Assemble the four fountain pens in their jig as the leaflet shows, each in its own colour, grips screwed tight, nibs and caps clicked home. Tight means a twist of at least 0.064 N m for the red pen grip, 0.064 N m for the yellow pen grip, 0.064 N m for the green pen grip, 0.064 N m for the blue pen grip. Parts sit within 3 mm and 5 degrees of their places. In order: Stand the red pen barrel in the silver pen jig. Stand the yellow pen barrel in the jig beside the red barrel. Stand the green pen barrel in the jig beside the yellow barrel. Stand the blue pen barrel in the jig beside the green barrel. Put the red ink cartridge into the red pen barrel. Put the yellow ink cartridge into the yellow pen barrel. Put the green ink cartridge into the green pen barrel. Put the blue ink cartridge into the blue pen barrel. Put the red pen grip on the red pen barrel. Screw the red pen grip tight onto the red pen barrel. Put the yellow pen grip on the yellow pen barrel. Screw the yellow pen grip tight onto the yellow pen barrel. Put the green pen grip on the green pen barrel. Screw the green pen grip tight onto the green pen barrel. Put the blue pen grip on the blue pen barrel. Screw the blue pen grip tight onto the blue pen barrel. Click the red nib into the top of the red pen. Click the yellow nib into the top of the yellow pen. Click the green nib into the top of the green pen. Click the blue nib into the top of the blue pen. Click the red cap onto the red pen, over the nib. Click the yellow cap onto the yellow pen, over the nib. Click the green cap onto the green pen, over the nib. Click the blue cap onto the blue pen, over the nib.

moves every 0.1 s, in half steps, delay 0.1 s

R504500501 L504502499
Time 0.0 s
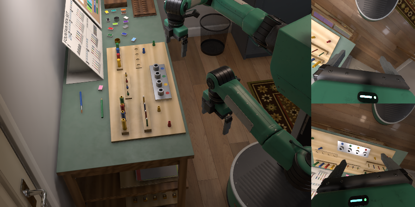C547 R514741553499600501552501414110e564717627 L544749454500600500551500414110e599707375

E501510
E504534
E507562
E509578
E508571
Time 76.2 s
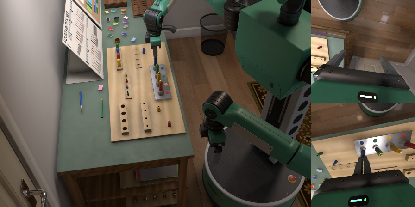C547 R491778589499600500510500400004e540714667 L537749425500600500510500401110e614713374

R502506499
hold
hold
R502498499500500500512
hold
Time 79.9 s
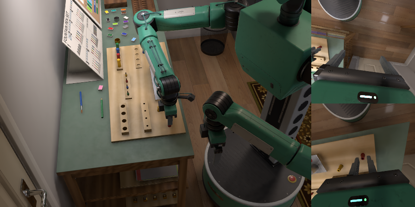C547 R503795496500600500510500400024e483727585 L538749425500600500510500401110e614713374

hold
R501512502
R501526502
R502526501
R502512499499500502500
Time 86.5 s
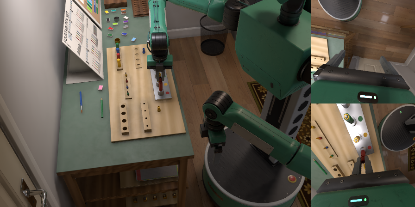C547 R496777543500600500599500483012e501714635 L537749425500600500510500401110e614713374

R502502501501616502500e495502497
R503502503501616502500
R503502503501616502500
R502502501500616500500e496500495
R502502501502616499500
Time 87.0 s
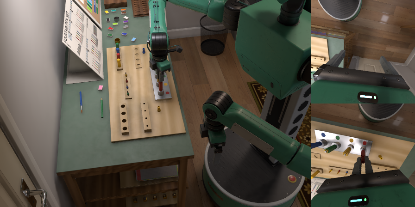C547 R496777543499600500535500406012e502715635 L537749425500600500510500401110e614713374

R502502501502614499500
R502502501501616502500e497502497
R503502503501618502500
R503502503501616502500
R502502501502614499500e497500497 Le499500502
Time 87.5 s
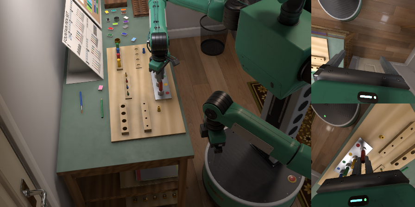C547 R496777543500600500436500423012e501715635 L538749425500600500510500401110e614713374

R502502501502606499500
R502502501502568499500
R503502503501528502500
hold
hold
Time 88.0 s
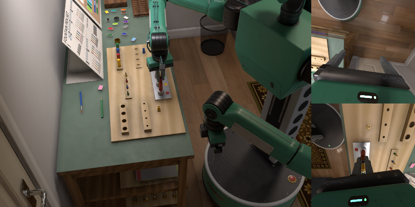C547 R496777543499600500404499474012e501715635 L537749425500600500510500401110e614713374

R501502502502500499510
R501502502502500499507
hold
hold
R504498499500492500500
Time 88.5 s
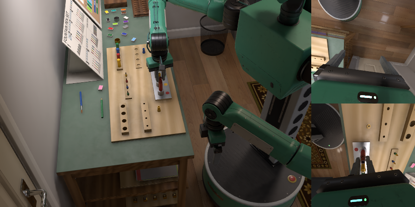C547 R495777544500600501403500474019e501715635 L537749425500600500510500401110e614713374

R504498499500452500500
R502498499499408498500
R502498501499384498500e496496495
R502498501499380498500
R502496499500378500500
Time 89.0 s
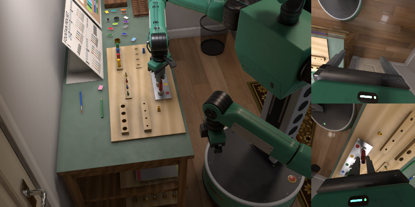C547 R496777544500600501440501420019e501715635 L537749425500600500510500401110e614713374

R502498499500378500500e496498495
R502498501499378498500
R502498501501380498500
R502498501500380500500
R502498499500378500500
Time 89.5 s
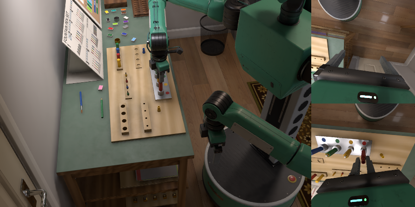C547 R496777544500600501545501411019e501715635 L537749425500600500510500401110e614713374

R502498499499378498500
R502498499499378498500e494492493
R502498499499380498500
R502496499500378500500
R502498501500378500500e497496497 Le499502502
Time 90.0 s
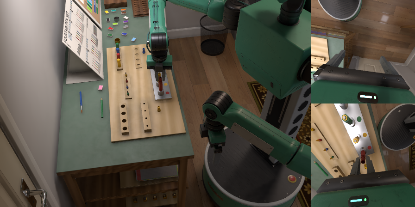C547 R496777544500600501600500500019e501714635 L537749425500600500510500401110e614713374

R502498501500378500500
R502496499499378498500
R502498499499380498500
R502498501500380500500e497496497 Le499502502
R502498501500378500500
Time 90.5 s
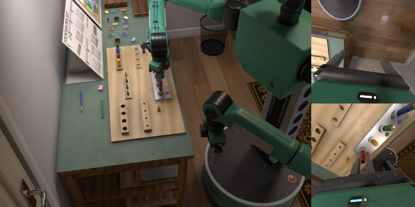C547 R496777544500600501545499589019e501714635 L537749425500600500510500401110e614713374

R502496499499378498500
R502498499499386498482
R502498499500428500500
hold
R502498499500496500500
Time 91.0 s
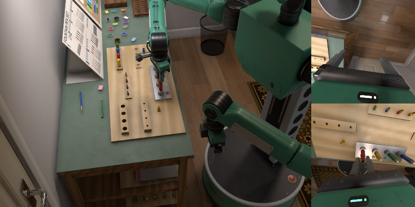C547 R496777544500600501460499592019e501714635 L537749425500600500510500401110e614713374

hold
hold
hold
hold
R502498501500508500500
R502498501501548502500e499496498
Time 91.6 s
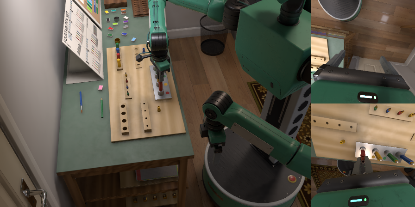C547 R496777544500600501460499592011e501714635 L537749425500600500510500401110e614713374

R502498501501594502500
R502498501501616502500
R501498502501620502500e499500496
R501498502501622502500
R501498502502620501500
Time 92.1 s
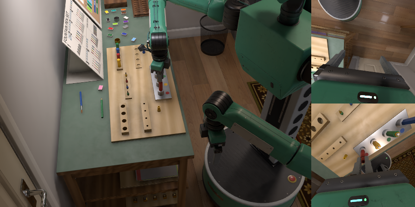C547 R496777544500600500546500589011e502714636 L537749425500600500510500401110e614713374

R502500501502622501500e496498493 Le499502502
R502500501502622501500
R502498501502622501500
R502498501502620501500
R502498501502620501500e494500493
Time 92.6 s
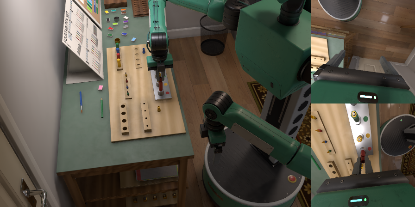C547 R496777544500600500600500499011e501714635 L537749425500600500510500401110e614713374

R502498501501622502500
R502498501501622502500
R501498502501622502500e496500495
R501498502502622501500
R501498502502622501500
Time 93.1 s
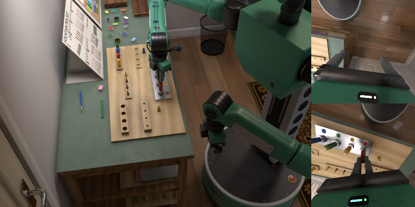C547 R496777544500600500544500410011e502714636 L537749425500600500510500401110e614712374

R502500501501620502500e495500497
R502500501501620504500
R502498501503620503500
R501498502502622501500e495502495
R501498502501622502500
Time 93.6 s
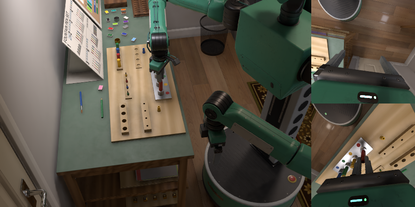C547 R496777544500600501440501420011e501715635 L537749425500600500510500401110e614713374

R502498501501614502500
R502498501501572502500e495498495
R502498499501528502500
hold
hold
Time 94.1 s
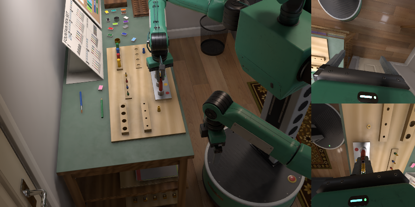C547 R496777544500600501403500474011e501715635 L537749425500600500510500401110e614713374

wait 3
R502498499
hold
hold
R502498499500500500510
R502498499500500500507
hold
hold
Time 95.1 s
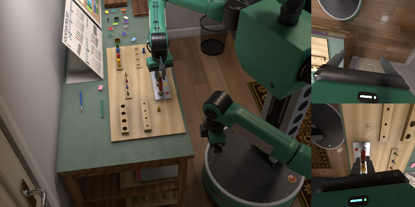C547 R496777543500600501403500474018e501715635 L537749425500600500510500401110e614713374

R502498501500474500500
R502498501500426500500
R502498499499392498500
R502498499499380498500e496496495
R502498499499380498500
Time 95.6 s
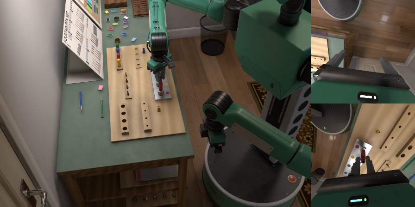C547 R496777543500600501432501426018e501715635 L537749425500600500510500401110e614713374

R502498499500380500500
R502500501500378500500
R502498501499378498500e496496495
R502498499499378498500
R502498499500378500500
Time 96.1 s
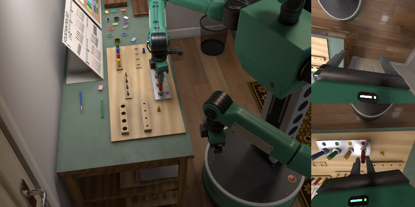C547 R495777543500600501535501406018e501714635 L537749425500600500510500401110e614712374

R502500501500378500500
R502498501501380498500
R502498499501380498500
R502498499499378498500
R502498499498378499500
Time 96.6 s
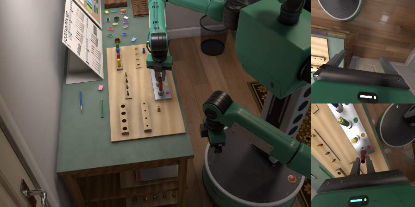C547 R496777543500600501599500489018e501715635 L537749425500600500510500401110e614712374

R502498501500378500500
R502498501500380500500
R502498499499378498500
R502498499499378498500
R502498499500380500500
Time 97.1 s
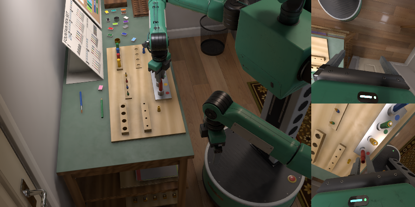C547 R496777543500600501554499584018e501716635 L537749425500600500510500401110e614712374

R502498501500378500500
R502498501499380498500
R502498499499406498482
R502498499500452500500
hold
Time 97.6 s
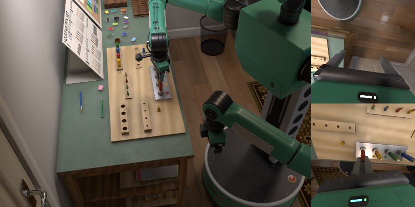C547 R496777544500600501461499592011e501717635 L537749425500600500510500401110e614712374

hold
R502498499500528500500
R502498499498574501500
R502498499499606502500
R502498499501620502500
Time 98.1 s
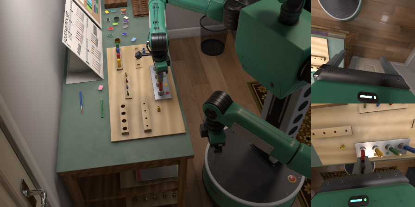C547 R496777544500600501492499600011e501717635 L537749425500600500510500401110e614712374

R502498499501622502500
R502498499501622502500
R502498501501620504500
R501498502501620502500
R501498502502620501500
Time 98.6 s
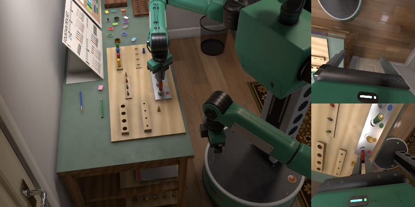C547 R496777543500600500586500552011e502719635 L537749425500600500510500401110e614712374

R502498501502622501500
R502498501502622501500
R502498501501620502500e492458494
R502498501501620502500e492448494
R502498501501628502500
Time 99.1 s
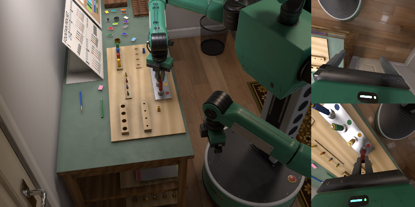C547 R496777543500600501586500449011e501718635 L537749425500600500510500401110e614713374

R502498501501626502500
R502500501501622502500
R502500501501620502500e495498495
R502498501502622499500
R502498501502622499500
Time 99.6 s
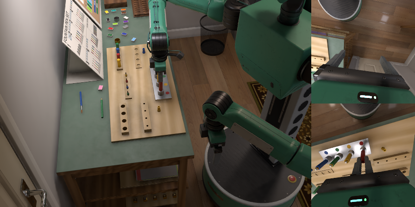C547 R496777543500600500490500400011e501714635 L537749425500600500510500401110e614712374

R502498501501620502500
R502498501501620502500e496498495
R502498501501620502500
R502498499502594501500
R502500501502548499500
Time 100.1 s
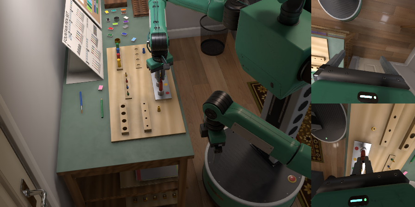C547 R496777543500600500407500463011e501715635 L537749425500600500510500401110e614712374

hold
R502498501
hold
R502498501501500502510
R502498501501500502507
hold
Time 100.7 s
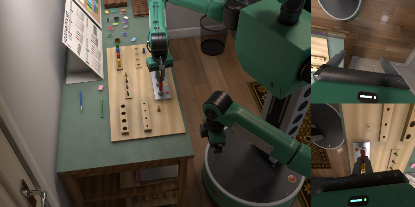C547 R496777543500600500403500474012e501715635 L537749425500600500510500401110e614712374

R502498499
R502498499502474499500
R502498499499426498500
R502498499499392498500e496496495
R502498499499382498500
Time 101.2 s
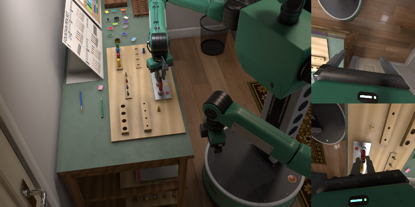C547 R496777543500600501412500452018e501715635 L537749425500600500510500401110e614712374

R502498499499378498500
R502500501499380498500e497498497
R502498501500380500500
R502498499500378500500
R502498499499378498500
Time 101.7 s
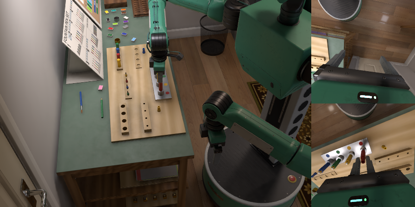C547 R496777543500600501503501400018e501714635 L537749425500600500510500401110e614712374

R502498499499378498500e497496497 Le499502502
R502498501500380500500
R502498501500380500500
R502498501502378499500e496496495
R502498499501378498500
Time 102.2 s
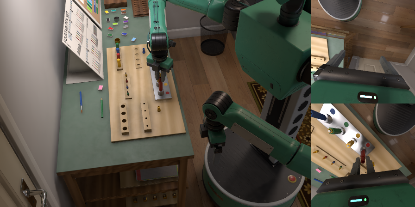C547 R496777543500600500591500458018e501714635 L537749425500600500510500401110e614713374

R502498499499378498500
R502500499499380498500
R502498501500380500500e499498496
R502498499500380500500
R502498499499378498500
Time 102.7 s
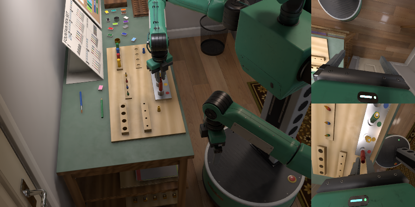C547 R496777543500600501578499562018e501714635 L537749425500600500510500401110e614712374

R502498501499378498500e499496498 Le500502500
R502498501499378498500
R502498499499380498500
R502498499500406500482
R502498499498452501500
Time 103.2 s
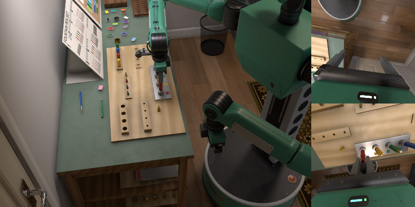C547 R496777543500600501480499598018e501714635 L537749425500600500510500401110e614712374

hold
R502498501500498500500
R502498501500526500500
R502498499501574502500e496496495 Le500502500
R502498499501608502500
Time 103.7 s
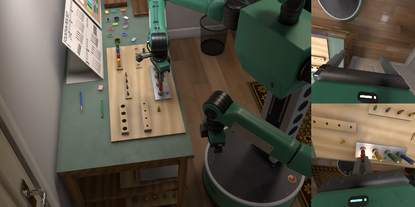C547 R496777544500600501465499594011e501714635 L537749425500600500510500401110e614712374

R502498499501618502500
R502498499501620502500e497500497 Le500502500
R502498501501622502500
R502498501501622502500
R502498501501622502500e497500497 Le500502500
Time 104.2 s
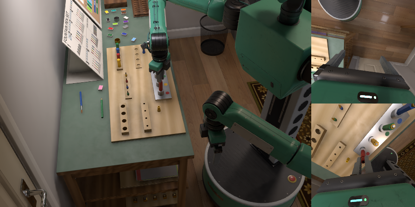C547 R496777543500600500564500577011e501714635 L537749425500600500510500401110e614712374

R502498501502622501500
R502498501502622501500
R502498501502620501500
R502498501501620502500e496498495 Le500502500
R502498501501620502500
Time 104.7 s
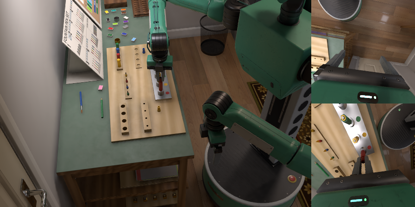C547 R496777543500600501597500476011e501715635 L537749425500600500510500401110e614712374

R502498501501622502500
R502498499500620500500e496500495
R502498501500622500500
R502498501501622502500
R502498501502622501500
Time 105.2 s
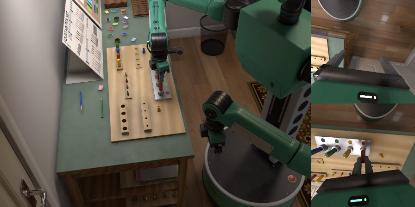C547 R496777543500600500523500403011e501714635 L537749425500600500510500401110e614712374

R502498501502622501500e494498493
R502498499501622502500
R502498499501622502500
R502498501501622502500e496500495
R501498502502596501500
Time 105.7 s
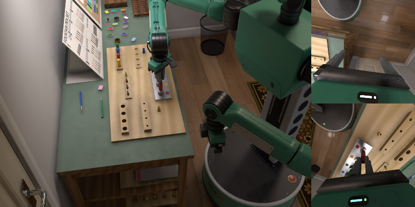C547 R496777543500600500424500435012e501715635 L537749425500600500510500401110e614712374

R502498501500550500500
hold
hold
R502498499500488500500
R502498499500476500500
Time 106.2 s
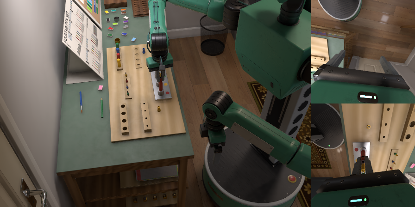C547 R496777543500600501404500474011e501715635 L537749425500600500510500401110e614712374

R502498499500480500500
R502498501500492500513
hold
hold
hold
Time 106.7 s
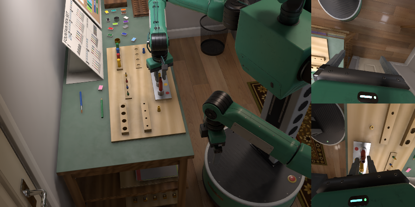C547 R496777544500600501407500462024e501715635 L537749425500600500510500401110e614712374

R502494499
R502476499
R503456495500496500500
R500438479500472500500
R496438457502446499500e468476455
R491464426500432500500e453480422
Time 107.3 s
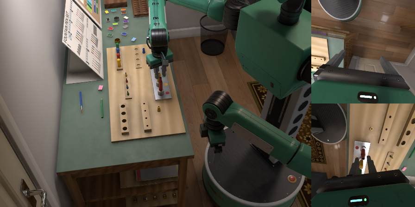C547 R496769542500600500411500455024e500713634 L537749425500600500510500401110e614712374

R490500407500430500500e446494407
R492546421500430500500e458514418
R494580443498430501500e471530442
R498602465498430501500e482540459
R499602475498432501500
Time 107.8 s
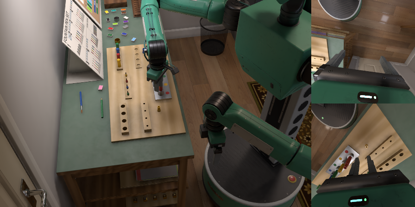C547 R493774523500600501455501411024e490713615 L537750425500600500510500401110e614713374

R501592487498430501500
R501572496498434501500
R502540499498460501500
R504514501500486500500
hold
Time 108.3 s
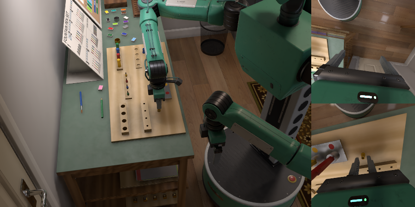C547 R492795519500600500509500400024e488722610 L537749425500600500510500401110e614713374

hold
R501514502
R499528502
R501526502
R500514500
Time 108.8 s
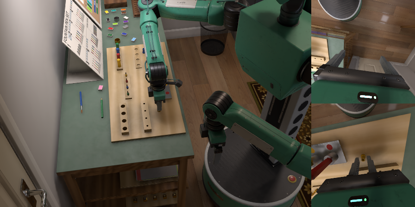C547 R492798519500600500510500400024e488723609 L537749425500600500510500401110e614713374

hold
R502500499
hold
hold
R502498501500500500476
hold
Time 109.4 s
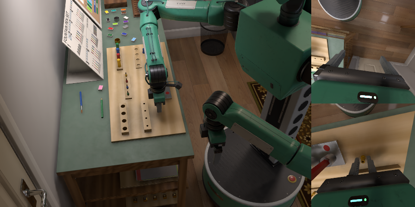C547 R492801519499600500509500400024e488724609 L537749425500600500510500401110e614713374

hold
hold
R500496500
R500484500
R502472501500492500500e499482502
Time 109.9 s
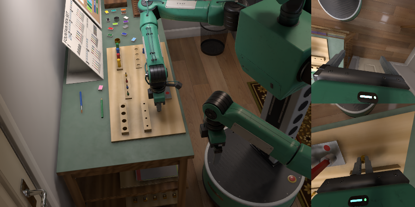C547 R492800519500600500509500400012e488724609 L537749425500600500510500401110e614713374

R504462505500460500500e500476506
R503456510500424500500e502476508
R503454518500406500500e506474519
R501454525500404500500
R502456530500402500500
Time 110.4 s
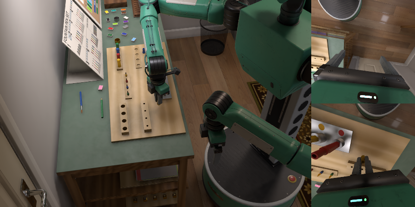C547 R492790522500600499560500420012e489718612 L537749425500600500510500401110e614712374

R503456532500402500500
R503456532500404500500
R503456532500404500500e517480530
R503458532502402501500e515478529
R503456532501402502500e517484530
